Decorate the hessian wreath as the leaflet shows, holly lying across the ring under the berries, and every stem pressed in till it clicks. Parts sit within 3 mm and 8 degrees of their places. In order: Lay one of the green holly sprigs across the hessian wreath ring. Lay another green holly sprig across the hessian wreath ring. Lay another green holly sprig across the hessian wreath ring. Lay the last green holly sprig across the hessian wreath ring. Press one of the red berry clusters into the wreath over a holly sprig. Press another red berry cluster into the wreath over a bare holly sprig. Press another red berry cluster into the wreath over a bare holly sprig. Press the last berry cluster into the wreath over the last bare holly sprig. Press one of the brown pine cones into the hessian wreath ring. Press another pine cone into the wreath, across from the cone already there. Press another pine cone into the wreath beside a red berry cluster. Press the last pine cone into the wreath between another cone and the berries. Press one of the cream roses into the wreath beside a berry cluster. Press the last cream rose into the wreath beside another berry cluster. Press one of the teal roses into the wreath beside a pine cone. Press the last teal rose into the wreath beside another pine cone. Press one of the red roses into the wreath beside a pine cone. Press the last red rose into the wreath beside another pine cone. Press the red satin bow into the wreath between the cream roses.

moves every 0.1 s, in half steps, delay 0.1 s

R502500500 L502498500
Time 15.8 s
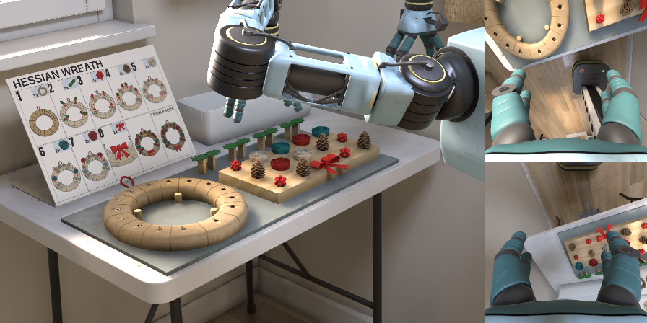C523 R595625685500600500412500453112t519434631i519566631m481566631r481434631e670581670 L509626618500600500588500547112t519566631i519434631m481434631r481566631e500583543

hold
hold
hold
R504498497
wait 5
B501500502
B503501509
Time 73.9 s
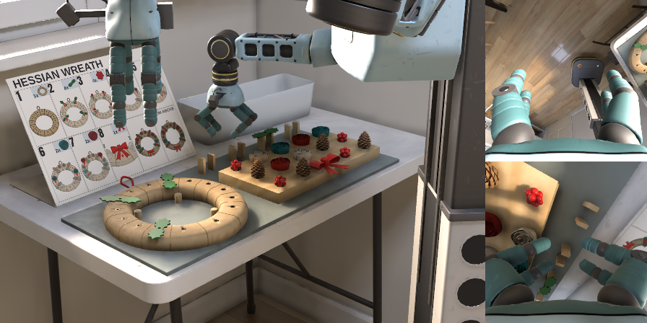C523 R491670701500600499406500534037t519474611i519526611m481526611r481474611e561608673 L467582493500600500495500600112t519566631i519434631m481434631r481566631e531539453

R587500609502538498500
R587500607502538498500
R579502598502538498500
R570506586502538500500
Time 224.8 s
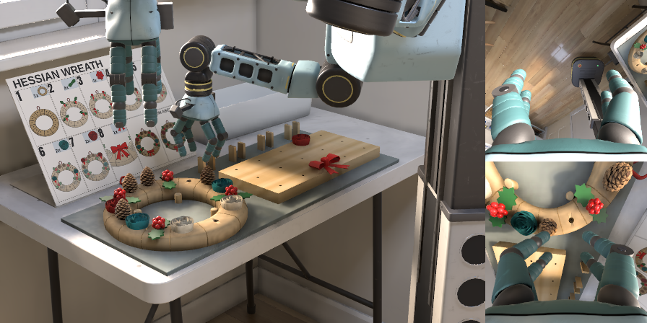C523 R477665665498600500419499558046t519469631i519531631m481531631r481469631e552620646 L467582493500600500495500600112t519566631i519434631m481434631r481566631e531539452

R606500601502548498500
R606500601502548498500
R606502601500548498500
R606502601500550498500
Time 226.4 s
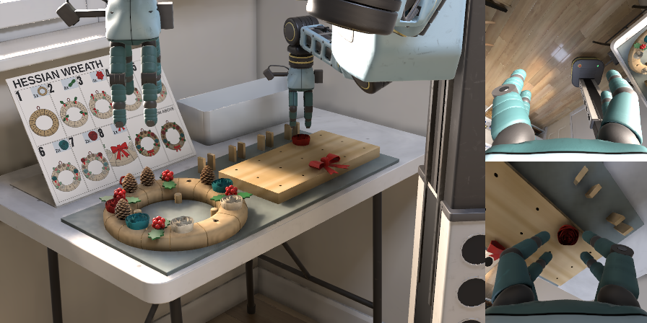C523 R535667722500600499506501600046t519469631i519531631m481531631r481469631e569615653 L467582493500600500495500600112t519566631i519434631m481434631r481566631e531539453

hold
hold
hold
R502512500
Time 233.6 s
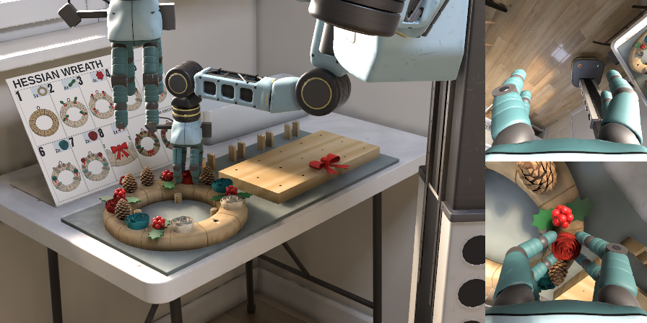C523 R469678659500600501507499600024t520480629i519520630m481520630r481480630e539620629 L468582492500600500495500600112t519566631i519434631m481434631r481566631e531539453

R502498502t499514495i500476490m500476490r500524490
R502496502t499500500i500500499m500501500r500500499
R502494502t500498500i500502500m500502500r500498500
R502492502t500497500i500504500m500504500r500497500
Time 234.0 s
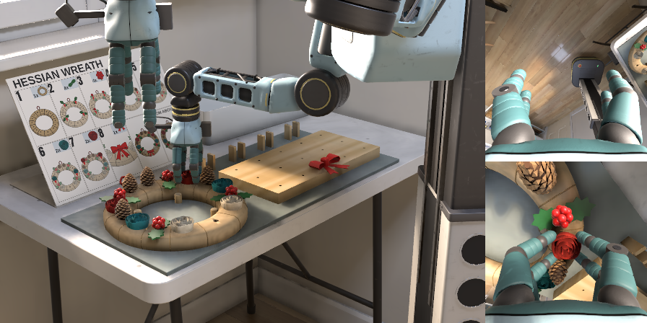C523 R469677659500600501507499600029t520478629i519523630m481522630r481477630e539621628 L467582493500600500495500600112t519566631i519434631m481434631r481566631e531539453

R502484502t500497500i500503500m500503500r500497500
R502472500
R504454501500496500500
R511432504500490500500i500502500m500502500r500499500
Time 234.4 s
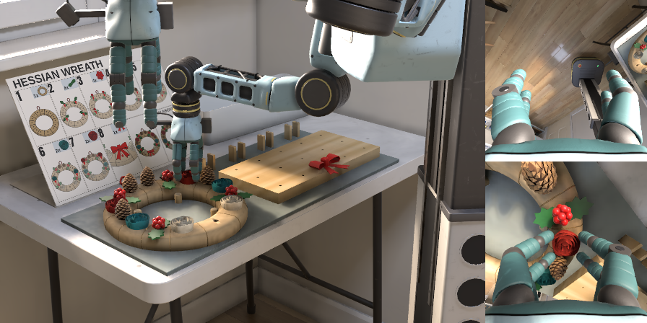C523 R469674659500600501507499600034t520475629i519525630m481525630r481474630e540620628 L467581493500600500495500600112t519566631i519434631m481434631r481566631e531539452

R533422512500480500500t498499501i500498500m500498500r500501500
R568424523500472500500t498506500i500488498m500488498r500511498
R602442532500466498500t499501501i500496500m500496500r500504500
R627466542500462498500t500510498i500485496m500485496r500515496
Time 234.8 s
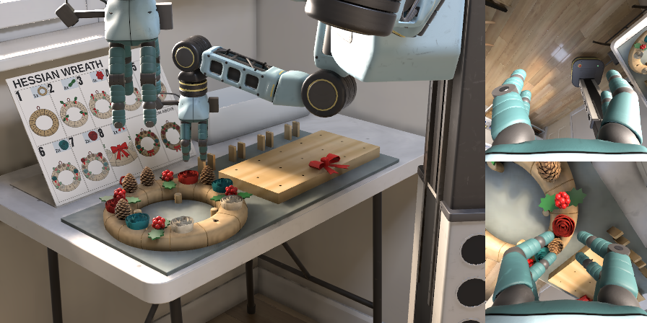C523 R475663661499600502496498600027t518477630i519521630m481520630r481479629e543621629 L467582493500600500495500600112t519566631i519434631m481434631r481566631e531539452

R640484545498460498500t500497501i500506502m500506502r500495502
R644496546498460498500
R646500546500462498500e626476517
R646500546500462498500i500505501e625464513
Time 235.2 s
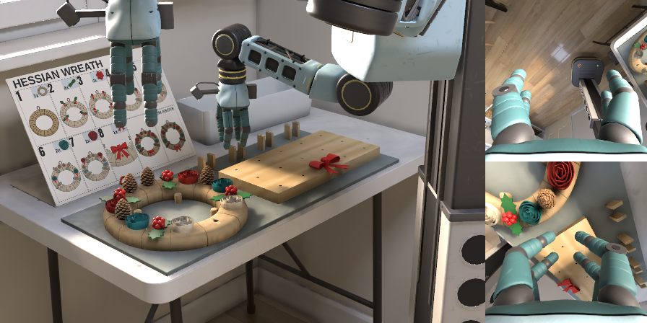C523 R499660669499600501472499596031t518476631i519523631m481523631r481477631e565619631 L467582493500600500495500600112t519566631i519434631m481434631r481566631e531539453

R646500546500462498500
R646500546500462498500
R646502546500462498500
R644504546500462498500
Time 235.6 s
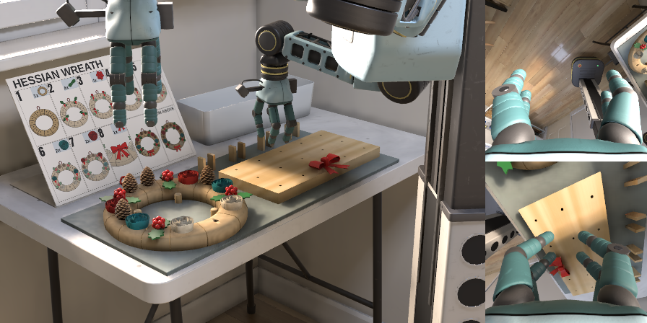C523 R519660675499600500455499589034t518475631i519525631m481524631r481475631e580614632 L467582493500600500495500600112t519566631i519434631m481434631r481566631e531539453

R633512544500462498500
R618526539500462498500
R594534530500464498500
R566536521500470500500
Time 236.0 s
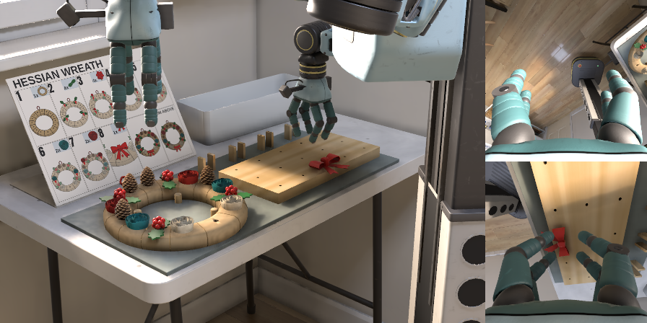C523 R540662682500600500437500578034t518475631i519525631m481524631r481475631e596603631 L467582493500600500495500600112t519566631i519434631m481434631r481566631e531539453

R539528512500478500500
R520518506
R509508502
hold
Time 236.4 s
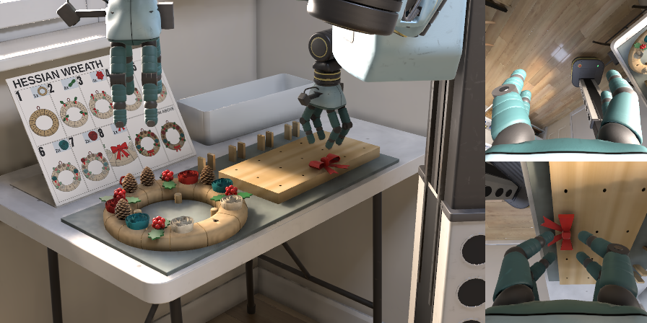C523 R547666684500600500428500569034t518475631i519525631m481524631r481475631e600599631 L467582493500600500495500600112t519566631i519434631m481434631r481566631e531539453

hold
R500514502
R500526502
R500540502
R500546502
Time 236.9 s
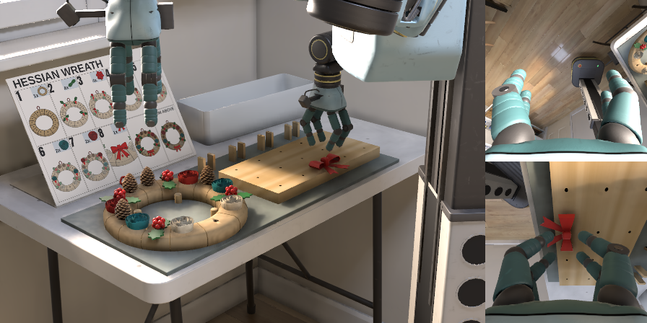C523 R547669684500600500428500569034t518475631i519525631m481524631r481475631e599600631 L467582493500600500495500600112t519566631i519434631m481434631r481566631e531539453

R500546500
R502542500
R502532500
R500524500t500506500i500494500m500493500r500506500
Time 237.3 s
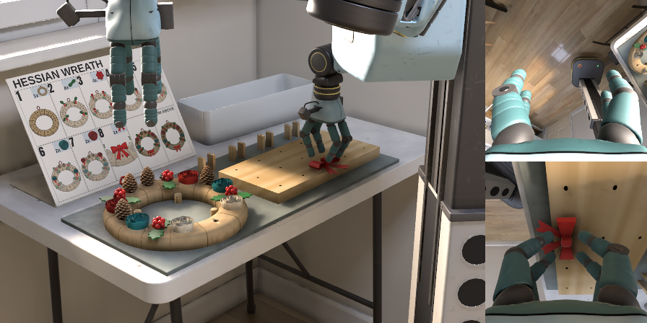C523 R547676684500600500428500569034t518475631i519525631m481524631r481475631e598601631 L467582493500600500495500600112t519566631i519434631m481434631r481566631e531539453

R500514502t500512500i500488500m500487500r500512500
Rt500512500i500488500r500512500
R502504502t500505500i500494500m500494500r500505500
Ri500498499m500497499r500502499
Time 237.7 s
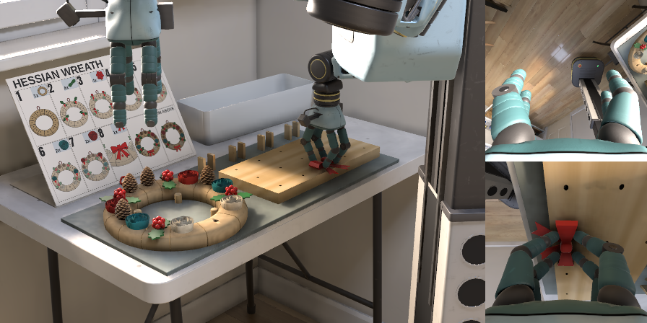C523 R547679684500600500428500569017t518484631i519517632m481516632r481483631e597602631 L467582493500600500495500600112t519566631i519434631m481434631r481566631e531539453

Rt500512494i500480491m500479490r500520491
Rt500523488i500465479m500465478r500534480
Rt500527484i500459472m500459470r500540472
Rt500528483i500458469m500458468r500541470
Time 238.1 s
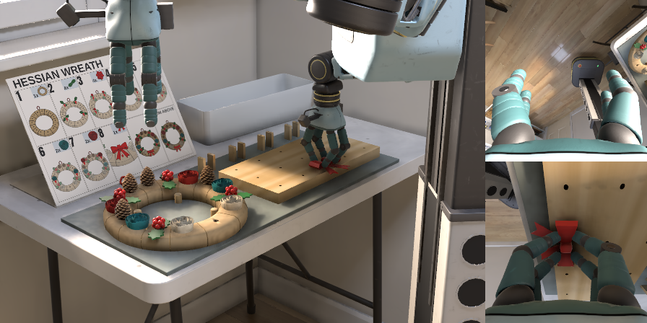C523 R547679684500600500428500569013t518486630i519515631m481514631r481485631e597602631 L467582493500600500495500600112t519566631i519434631m481434631r481566631e531539453

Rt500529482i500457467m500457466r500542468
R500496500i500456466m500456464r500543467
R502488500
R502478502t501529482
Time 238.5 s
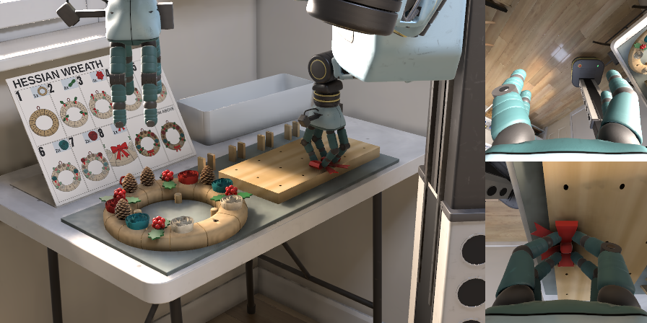C523 R547679684500600500428500569012t518487630i519515631m481514631r481486630e597602631 L467582493500600500495500600112t519566631i519434631m481434631r481566631e531539453

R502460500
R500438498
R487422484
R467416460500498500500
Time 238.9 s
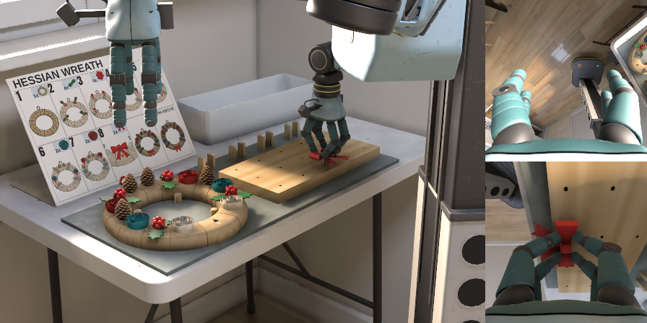C523 R546670683500600500428500569012t518487629i519515631m481514631r481486630e599599631 L467582493500600500495500600112t519566631i519434631m481434631r481566631e531539453

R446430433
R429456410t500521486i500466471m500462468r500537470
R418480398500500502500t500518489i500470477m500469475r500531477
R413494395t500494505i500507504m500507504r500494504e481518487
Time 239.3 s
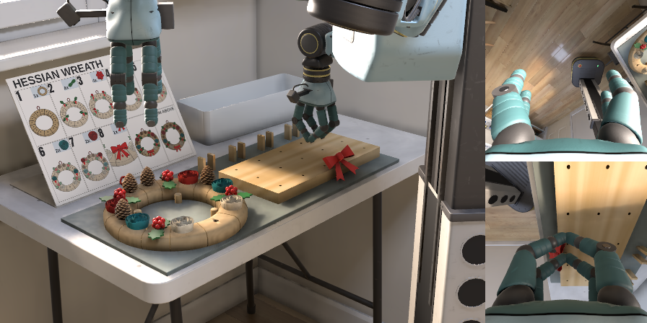C523 R538661673500600501427500569000t519495626i519504627m481504627r481495627e599599628 L467582493500600500495500600112t519566631i519434631m481434631r481566631e531539453

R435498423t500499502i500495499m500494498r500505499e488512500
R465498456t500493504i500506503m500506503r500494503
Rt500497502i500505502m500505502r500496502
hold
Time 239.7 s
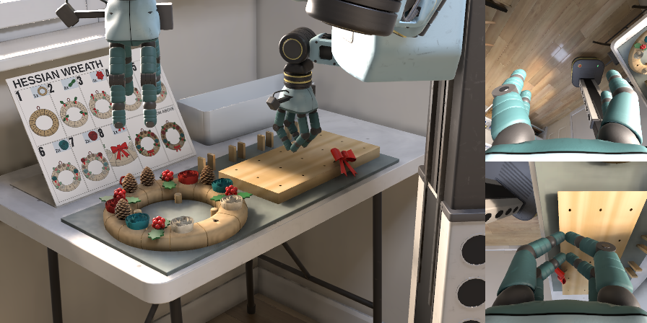C523 R528661661499600501427499569003t519489630i519508629m481508630r481491630e597602626 L467582493500600500495500600112t519566631i519434631m481434631r481566631e531539453

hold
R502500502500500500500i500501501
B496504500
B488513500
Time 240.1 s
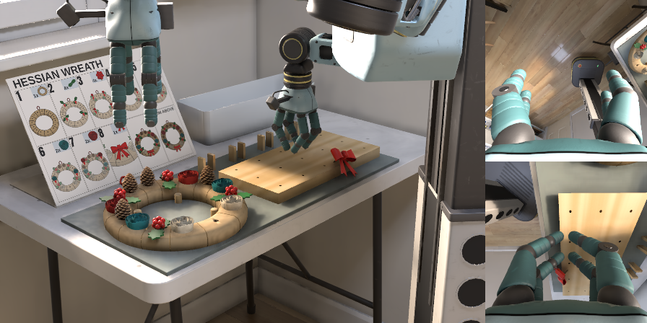C523 R528661661499600501427499569006t519489631i519511631m481511631r481489631e597602626 L467582493500600500495500600112t519566631i519434631m481434631r481566631e531539453

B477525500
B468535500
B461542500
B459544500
